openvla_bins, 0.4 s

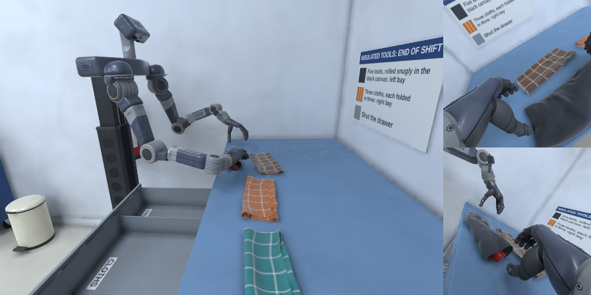R 79 75 1135, 38 51 77, 40 -84 37, 48, tips 15 16 124, 21 79 126, 4 79 125, -12 80 122, -27 82 109. L 95 -48 1406, 14 99 4, -95 12 28, 84, tips 14 3 125, 21 -96 126, 4 -96 125, -13 -97 122, -27 -94 107. Base. Camera 1282, -4 -95 -30

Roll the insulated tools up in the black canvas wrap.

126 129 137 130 126 125 126 128 128 129 128 127 128 128 128 128 128 128 128 128 128 128 116 131 111 124 104 136 225 129 129 128 128 128 128 128 128 128 128 127 128 127 128 128 128 128 128
